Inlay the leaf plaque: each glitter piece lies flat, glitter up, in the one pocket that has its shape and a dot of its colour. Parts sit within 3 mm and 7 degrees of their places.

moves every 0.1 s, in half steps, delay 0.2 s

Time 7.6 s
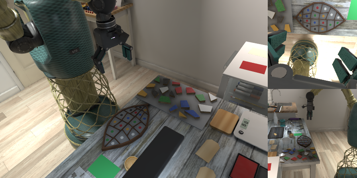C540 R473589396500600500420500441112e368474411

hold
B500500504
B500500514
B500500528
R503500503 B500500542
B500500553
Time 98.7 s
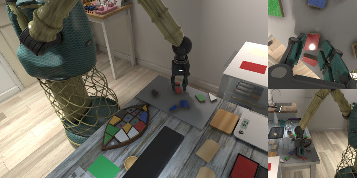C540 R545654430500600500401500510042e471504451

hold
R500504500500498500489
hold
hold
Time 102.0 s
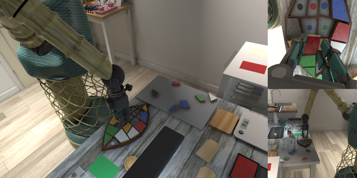C540 R471649379500600501561500421035e399496372

R497502499
hold
hold
R500506500
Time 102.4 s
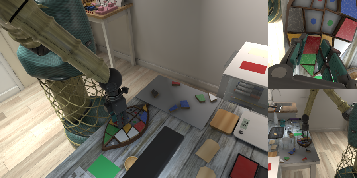C540 R469651378500600500564500423035e399496371

R498510501500498500500
R498512501
R498510501
R500506500
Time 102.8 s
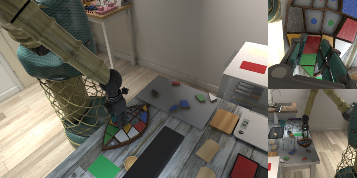C540 R469652378500600500565500424035e399497371

R501504502500500500510
R501502502500500500506
hold
R500498500
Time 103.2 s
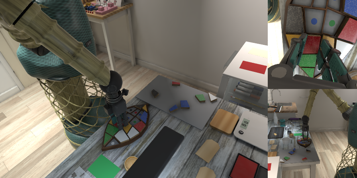C540 R469654378499600500565500424042e401497371

hold
R500492500
R501484504500500500497
R508480510500494500500
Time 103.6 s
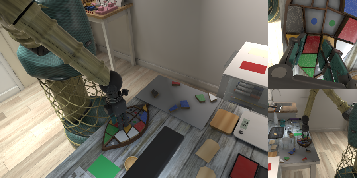C540 R469653378500600500565500424041e401497371

R518480522500486500500
R536484541500474500500
R554490562500462500500e538508507
R570496580500450500500e557516507
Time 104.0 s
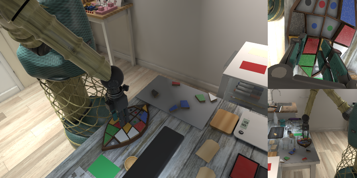C540 R473649382500600500573500432038e401496372

R581498593500440500500e571522510
R585500598500436500500e578524514
R587500600502436499500e581528516
R587500598502438499500e580530518
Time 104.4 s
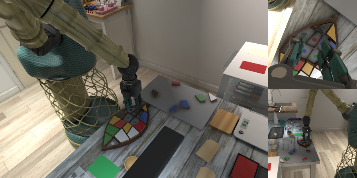C540 R490649401499600499595501468038e416500375

R584502597501438497500e578532521
R575506587501444497500
R561508571502454499500
R541514550502470499500
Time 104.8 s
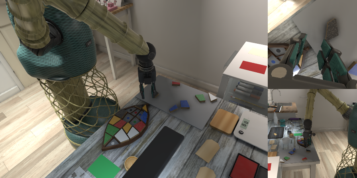C540 R507649421499600499599501512038e434506380

R527516531502482499500
R513510515501490497500
hold
R497500499
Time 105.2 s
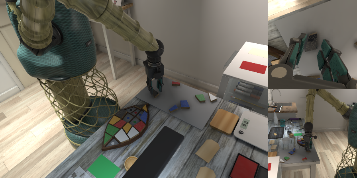C540 R514652429499600499596501529038e442510383

hold
hold
hold
R500510500
R500520500
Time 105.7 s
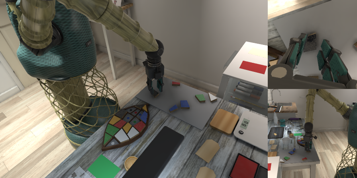C540 R514652429500600500596500529038e441510383

R500522500
R500514500
R500508500
R501504502500500500489
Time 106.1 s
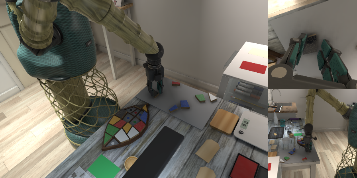C540 R514656429500600500596500529038e444512384

hold
hold
R498498501500500500493
hold
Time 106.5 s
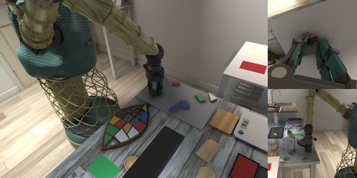C540 R514657429500600500596500529031e444512384

R500500500
R500498500
R500490500e493500492
R500482500
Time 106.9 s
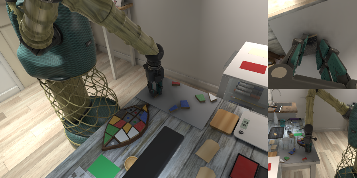C540 R514656429500600500596500529030e444512384

R500474500
R498470501500502500500
R495472497500506500500
R489478491500514500500
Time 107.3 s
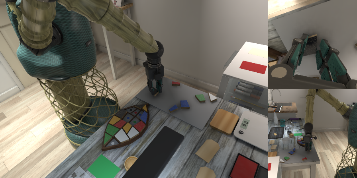C540 R514652429500600500596500529030e442511382

R479484482500530500500
R470488472500544500500
R459494465500556500500e465472503
R451498459501564502500
